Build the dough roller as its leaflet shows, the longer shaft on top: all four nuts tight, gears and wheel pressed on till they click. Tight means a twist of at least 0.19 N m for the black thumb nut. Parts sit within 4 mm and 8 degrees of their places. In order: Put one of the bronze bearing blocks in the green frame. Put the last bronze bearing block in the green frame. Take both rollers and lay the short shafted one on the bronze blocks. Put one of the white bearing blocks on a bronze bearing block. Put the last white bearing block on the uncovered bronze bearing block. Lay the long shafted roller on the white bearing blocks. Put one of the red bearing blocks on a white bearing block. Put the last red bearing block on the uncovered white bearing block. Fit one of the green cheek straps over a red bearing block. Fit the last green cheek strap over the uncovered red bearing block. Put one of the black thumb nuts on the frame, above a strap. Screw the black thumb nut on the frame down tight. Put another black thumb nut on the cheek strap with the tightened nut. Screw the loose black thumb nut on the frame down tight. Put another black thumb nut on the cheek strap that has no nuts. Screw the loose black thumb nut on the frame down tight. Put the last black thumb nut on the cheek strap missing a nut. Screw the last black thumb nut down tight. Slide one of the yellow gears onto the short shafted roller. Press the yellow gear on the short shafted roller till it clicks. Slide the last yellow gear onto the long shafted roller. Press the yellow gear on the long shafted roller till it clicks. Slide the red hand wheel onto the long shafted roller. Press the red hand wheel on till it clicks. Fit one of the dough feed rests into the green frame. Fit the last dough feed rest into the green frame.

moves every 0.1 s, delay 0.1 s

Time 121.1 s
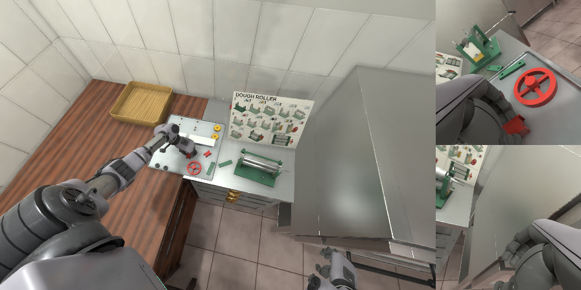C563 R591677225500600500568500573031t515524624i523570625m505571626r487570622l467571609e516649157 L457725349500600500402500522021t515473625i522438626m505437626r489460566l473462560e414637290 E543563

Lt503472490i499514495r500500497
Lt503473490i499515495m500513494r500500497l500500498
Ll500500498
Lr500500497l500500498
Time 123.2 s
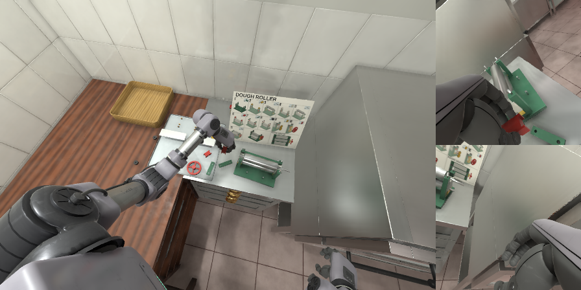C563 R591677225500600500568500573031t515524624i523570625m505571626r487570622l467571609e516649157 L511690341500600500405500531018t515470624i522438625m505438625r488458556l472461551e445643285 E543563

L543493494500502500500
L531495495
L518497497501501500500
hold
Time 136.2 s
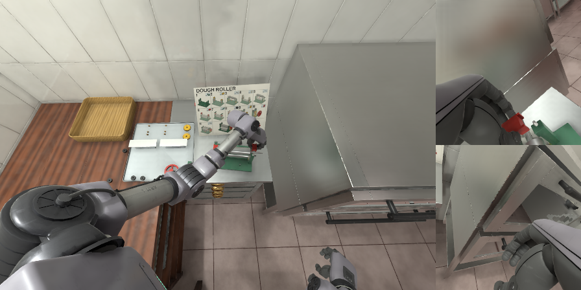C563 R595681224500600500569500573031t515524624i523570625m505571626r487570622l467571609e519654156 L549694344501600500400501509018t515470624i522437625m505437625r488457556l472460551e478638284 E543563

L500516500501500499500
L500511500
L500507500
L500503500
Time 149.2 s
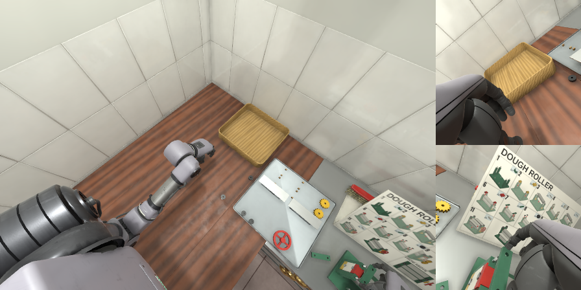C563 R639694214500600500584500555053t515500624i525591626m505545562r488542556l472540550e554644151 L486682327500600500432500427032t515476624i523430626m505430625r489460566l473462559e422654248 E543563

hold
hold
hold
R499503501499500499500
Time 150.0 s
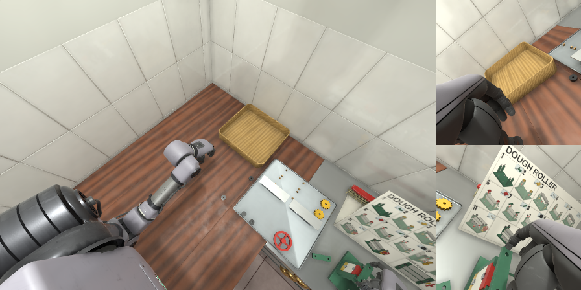C563 R639697215502600498584499555053t515500624i525591626m505545562r488542556l472540550e553646153 L486682327500600500432500427032t515476624i523430626m505430625r489460566l473462559e422654247 E543563

R500504500
R501502500
hold
hold
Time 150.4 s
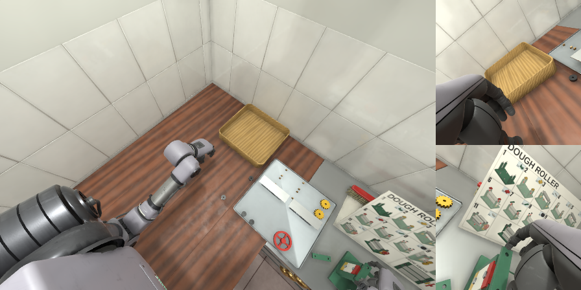C563 R639698215502600498584499555053t515500624i525591626m505545562r488542556l472540550e552646155 L486682327500600500432500427032t515476624i523430626m505430625r489460566l473462559e422654247 E543563

hold
R500502500
R500505500
R500507500
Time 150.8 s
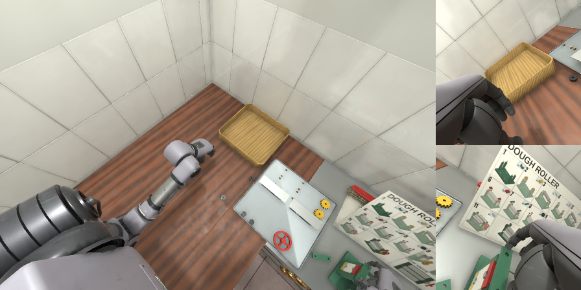C563 R639699215502600498584499555053t515500624i525591626m505545562r488542556l472540550e552647155 L486682327500600500432500427032t515476624i523430626m505430625r489460566l473462559e422654247 E543563

R500507500
R500506500
R500504500
hold
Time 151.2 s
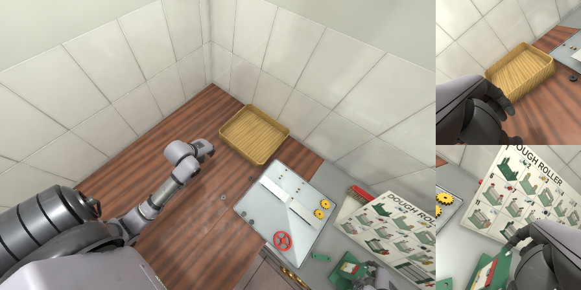C563 R639702215502600498584499555053t515500624i525591626m505545562r488542556l472540550e552647156 L486682327500600500432500427032t515476624i523430626m505430625r489460566l473462559e422654247 E543563

R500501500
hold
hold
Rt501513501i499488501
Rt500504500i499496500
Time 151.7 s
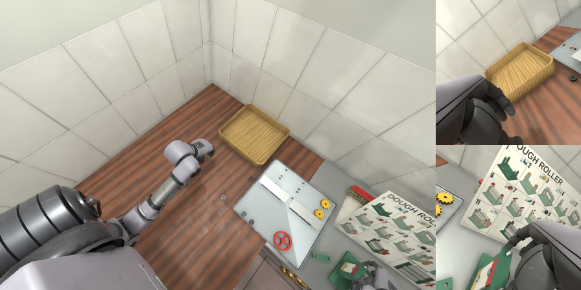C563 R639703215502600498584499555053t515500624i525591626m505545562r488542556l472540550e551647156 L486682327500600500432500427032t515476624i523430626m505430625r489460566l473462559e422654247 E543563

Rt500499500i500501500
hold
Rt500499500
Ri500501500
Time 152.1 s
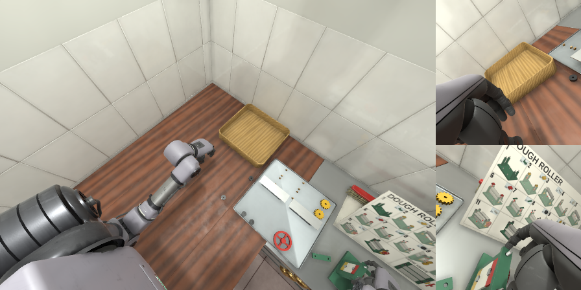C563 R639703215502600498584499555055t515499624i525593625m505545562r488542556l472540550e551647156 L486682327500600500432500427032t515476624i523430626m505430625r489460566l473462559e422654247 E543563

Rt500497500i500503500
Rt501494500i501506500m500499503r500499503l500499503
Rt500496500i500504500m500499506r500499505l501498505
Rm500500507r500499505l501497506
Rm500500506r500499506l500498505
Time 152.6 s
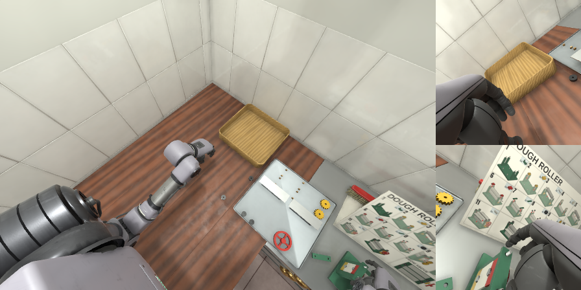C563 R639702215502600498584499555063t515493624i525599625m505544566r488541560l473539554e551647156 L486682327500600500432500427032t515476624i523430626m505430625r489460566l473462559e422654247 E543563

Rm500500506r500499505l500500504
R500499500l500500503
R500496500m500500503
R500492500r500500501
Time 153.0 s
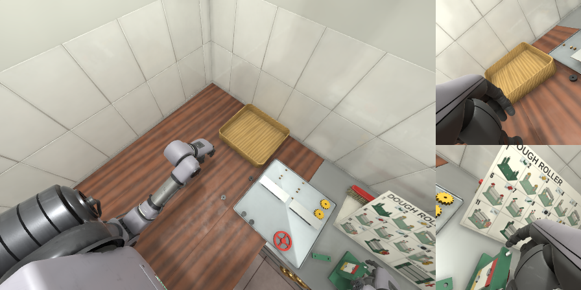C563 R639702215502600498584499555062t515494624i525599625m505544573r489540565l473538559e551647156 L486682327500600500432500427032t515476624i523430626m505430625r489460566l473462559e422654247 E543563

R500486500
R500483500
R500483500
R500487500
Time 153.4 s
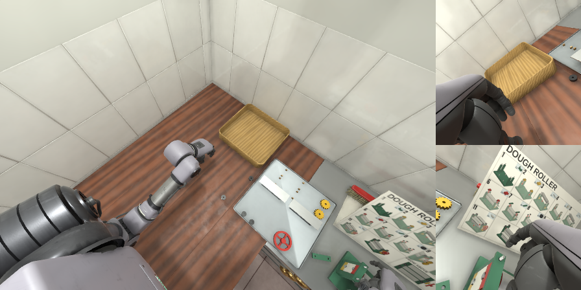C563 R639696215502600498584499555062t515494624i525599625m505544574r489540566l473537559e552646154 L486682327500600500432500427032t515476624i523430626m505430625r489460566l473462559e422654247 E543563

R500492500
hold
hold
hold
Lt500501500i500498500m500501500
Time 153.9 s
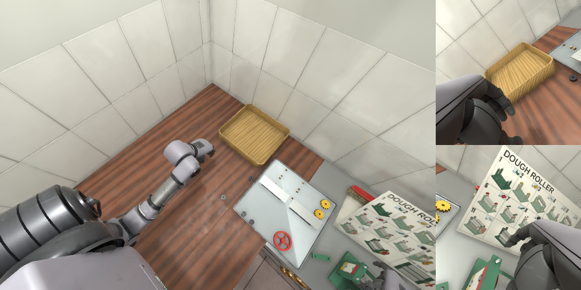C563 R639693215502600498584499555062t515494624i525599625m505544574r489540566l473537559e553645153 L486682327500600500432500427032t515476624i523430626m505430625r489460566l473462559e422654247 E543563

Lt500509502i501490502m500508496
Lt500521502i502478502m500524477
Lt500530499i503471499m500524462
Lt500527497i502476497m500516461
Lm500503475
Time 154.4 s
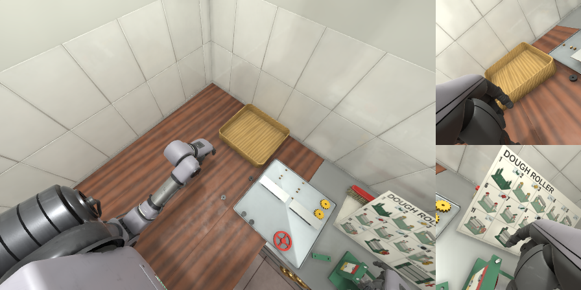C563 R639693215502600498584499555062t515494624i525599625m505544574r489540566l473537559e553645153 L486682327500600500432500427050t515495626i524409628m505452603r489460566l473462559e422654247 E543563

Lm500502489
Lm500501494
Lm500501495
hold
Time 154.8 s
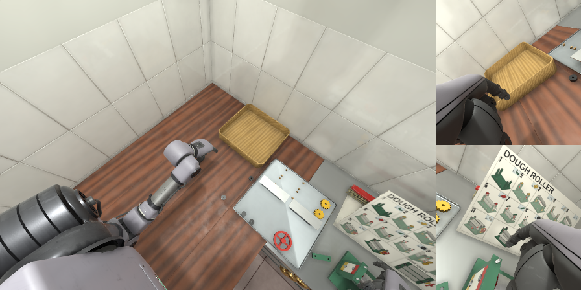C563 R639693215502600498584499555062t515494624i525599625m505544574r489540566l473537559e553645153 L486682327500600500432500427071t515512623i526396625m505457578r489460566l473462559e422654247 E543563

hold
hold
R491498503500498500500 L498502502500496500500t500497501i499506501
R479495506500497500500 L494504504500490500500t500494501i499509501
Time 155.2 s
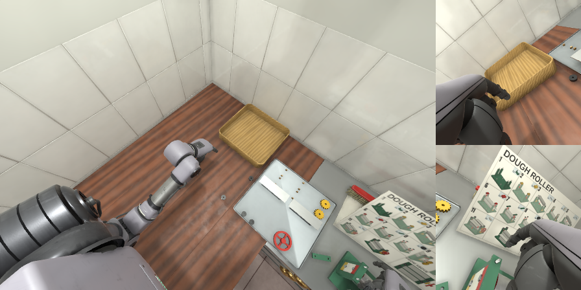C563 R639693215502600498583499555062t515494624i525599625m505544574r489540566l473537559e553645153 L486682327500600500432500427071t515512623i526396625m505457574r489460566l473462559e422654247 E543563

R463491510500495501500 L489506506500482500500t500491501i499511500
R451488514501493501500 L487508509501476500500t500489500i499511498
R444487516501492501500 L484510511501472500500t500489499i499510494
R439486517501491502500 L482511512501469500500t500489493i499510489
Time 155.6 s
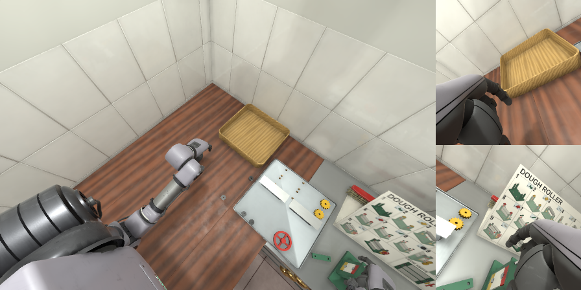C563 R622689220502600499578499562062t515494624i525599625m505544574r489540566l473537559e545648150 L482685331501600501456501410052t515501624i524411625m505457574r489460566l473462559e424654245 E543563

R440486517501491502500 L482511513501467501500t500489489i499510487
R447487515500492501500 L483511512501468501500t500490486i499510490
R460489512500494501500 L483511512501468500500t500490490i499510495
R473493508501496501500 L482511513501468500500t500490494i499506498
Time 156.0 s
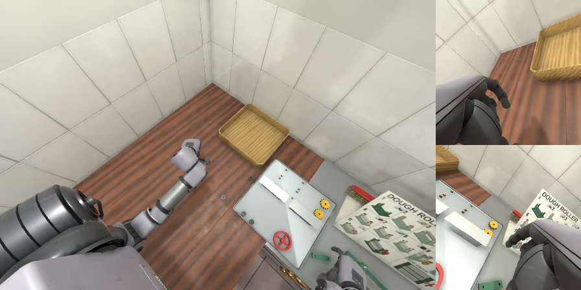C563 R597683227501600500571499571062t515494624i525599625m505544574r489540566l473537559e524653155 L474690336500600502503502400031t515486612i524424611m505457574r489460566l473462559e428654244 E543563

R487497504500497501500 L484511513501468501500t501491498
R496500501500499501500 L484511512501469501500t501497499i500503499
L484510512501470500500t500497500i500502500
R500500500 L485509511501473500500t500499499i500504499
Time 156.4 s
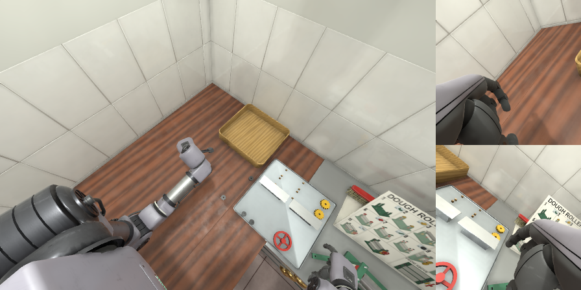C563 R592682228500600500568500573062t515494624i525599625m505544574r489540566l473537559e517654159 L466694341499600503548503412020t516478608i523430609m505457574r489460566l473462559e432655250 E543563

L489507508500479501500t500501500i500501500
L493505505500487501500t500501500
Lt500495499i499505499m500500499r500499499l500500499
L499500501500498500500t500499500i500499500m500500501r500500501l500500501
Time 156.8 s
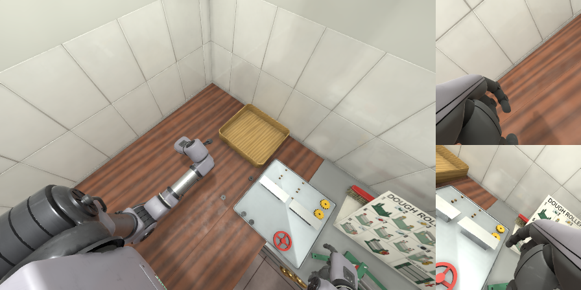C563 R592682228500600500568500573062t515494624i525599625m505544574r489540566l473537559e517654159 L462697344498600503570504429019t516478608i523432609m505457574r489460566l473462559e435655257 E543563

L500500500r500500501
Lt500502501i500497501m500500501r500500501l500500501
hold
hold
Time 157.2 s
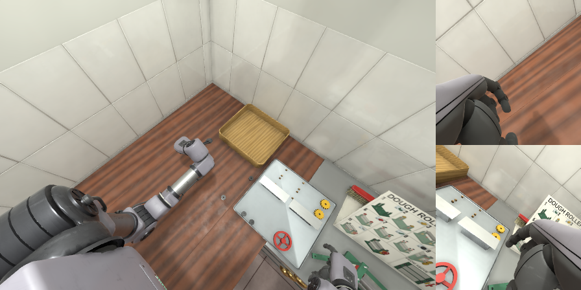C563 R592682228500600500568500573062t515494624i525599625m505544574r489540566l473537559e517654159 L462697344498600503570503429018t516476608i523431609m505457575r489460566l473462560e435655257 E543563

B500498498
B501491491
B503482480
B504472470
B504462460
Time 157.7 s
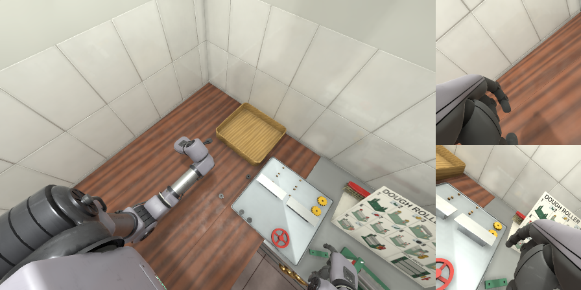C563 R593680224500600500569500572062t515494624i525599625m505544574r489540566l473537559e517652156 L464696342498600503569503428018t516476609i523431610m505457575r489460566l473462560e436654255 E543563

B504455452
B505447443
B505442438
B505438433
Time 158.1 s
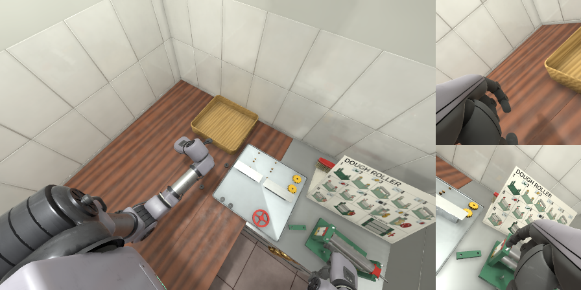C563 R598681221500600500570500571062t515494624i525599625m505544574r489540566l473537559e521653154 L470697341498600503569503427018t516476609i523431610m505457575r489460566l473462560e441654254 E543563

B506434429
B506432427
B505431426
B505432427
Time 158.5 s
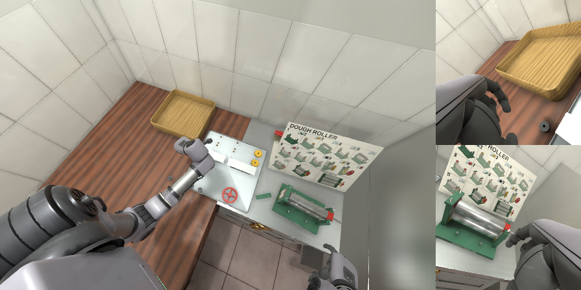C563 R596682220500600500571500570062t515494624i525599625m505544574r489540566l473537559e519654153 L470697341498600503568504426018t516476609i523431610m505457575r489460566l473462560e440655255 E543563

B505435430
B505439434
B505444439
B505449445
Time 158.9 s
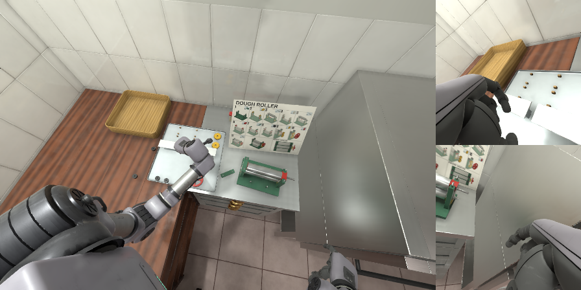C563 R594680220500600500571500571062t515494624i525599625m505544574r489540566l473537559e516652154 L468695341498600503568503427018t516477609i523431610m505457575r489460566l473462560e438653255 E543563

B504455452
B504465462
B503474471
B502482480
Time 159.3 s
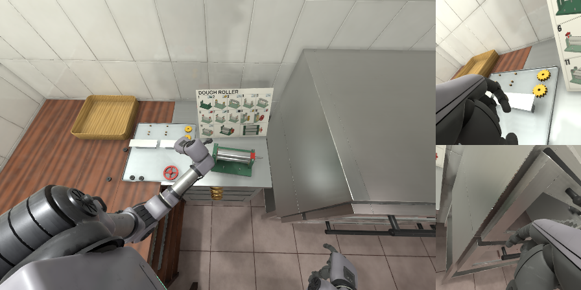C564 R595681218500600500569500573062t515494624i525599625m505544574r489540566l473537559e519654150 L465697335498600503570503429018t516477609i523431610m505457575r489460566l473462560e437655249 E543563

B501492492
hold
hold
hold
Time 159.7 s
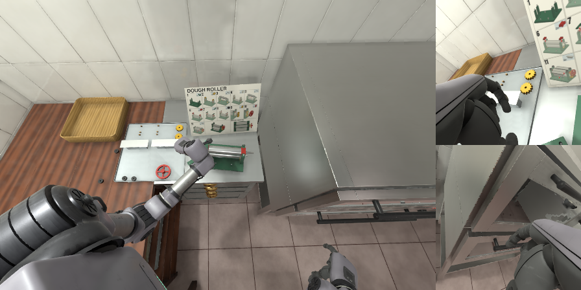C565 R588683222500600500569500572062t515494624i525599625m505544574r489540566l473537559e512655154 L459699340498600503570504428018t516477609i523431610m505457575r489460566l473462560e431657253 E543563

hold
hold
L501508500
L502517500
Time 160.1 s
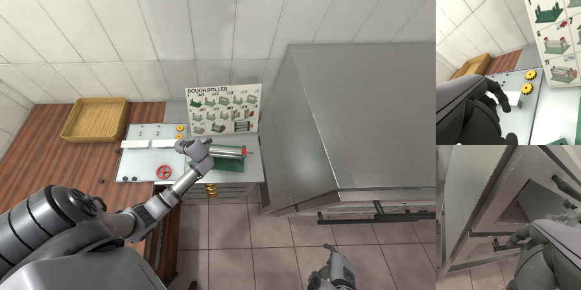C565 R588683222500600500569500572062t515494624i525599625m505544574r489540566l473537559e512655154 L459699340498600503569503428018t516477609i523431610m505457575r489460566l473462560e431657253 E543563

L503529500
L504540500
L504548499
L503552499500501500500
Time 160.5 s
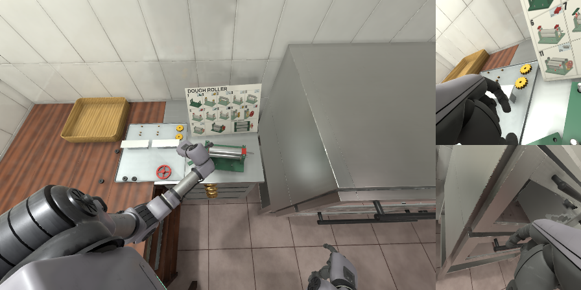C565 R588683222500600500569500572062t515494624i525599625m505544574r489540566l473537559e512655154 L460711340498600503570503428018t516477609i523431610m505457575r489460566l473462560e433657252 E543563

L501547499
L500540500
L500532500
L501521500
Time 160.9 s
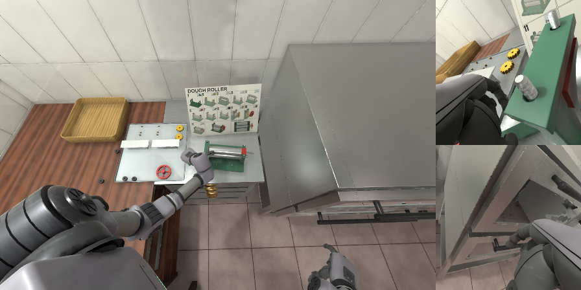C565 R588683222500600500569500572062t515494624i525599625m505544574r489540566l473537559e512655154 L461731339497600502569504428018t516477609i523431610m505457575r489460566l473462560e437656255 E543563

L500513500
L500507500
hold
hold
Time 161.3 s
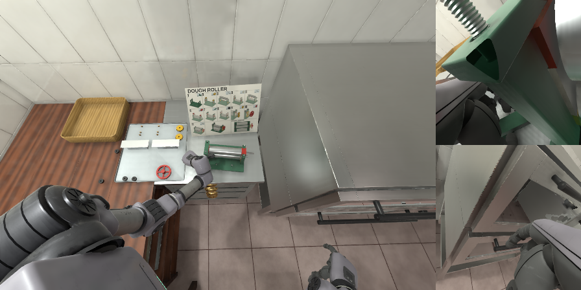C565 R588683222500600500569500572062t515494624i525599625m505544574r489540566l473537559e512655154 L461738339498600503569504428018t516476608i523431610m505457575r489460566l473462560e440656257 E543563

hold
L499498500
L499494500
L500485500
L501477500
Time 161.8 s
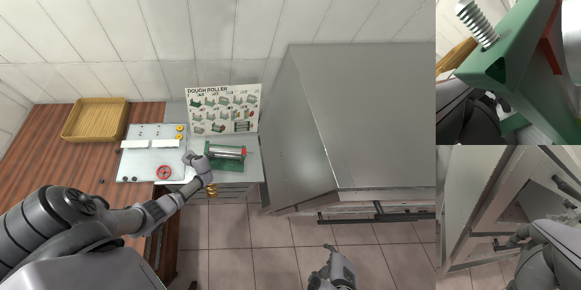C565 R588683222500600500569500572062t515494624i525599625m505544574r489540566l473537559e512655154 L461736339498600503569503428018t516476609i523431610m505457575r489460566l473462560e439656257 E543563

L500472500
L500471500
L500475500
L500482500
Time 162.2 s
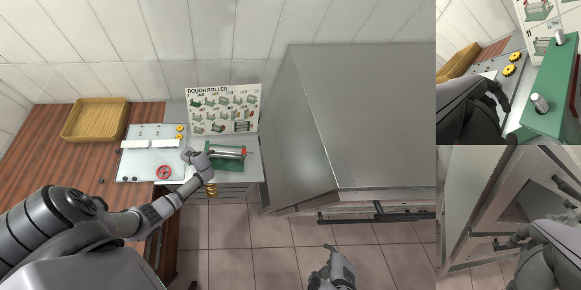C565 R588683222500600500569500572062t515494624i525599625m505544574r489540566l473537559e512655154 L461724339498600503569503428018t516476609i523431610m505457575r489460566l473462560e436657254 E543563

L500491500
hold
L500500500
hold
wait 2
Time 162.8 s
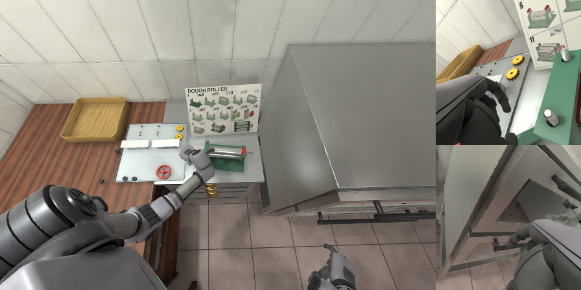C565 R588683222500600500569500572062t515494624i525599625m505544574r489540566l473537559e512655154 L461721339498600503569503428018t516476609i523431610m505457575r489460566l473462560e435657253 E543563

L500508500
L499517501
L499526501
L499531501
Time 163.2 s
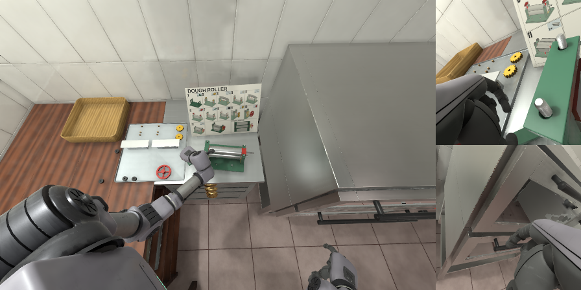C565 R588683222500600500569500572062t515494624i525599625m505544574r489540566l473537559e512655154 L461726340498600503569503428018t516476609i523431610m505457575r489460566l473462560e436657254 E543563

L500529500
L500523500501500499500
L500514500
L500507500
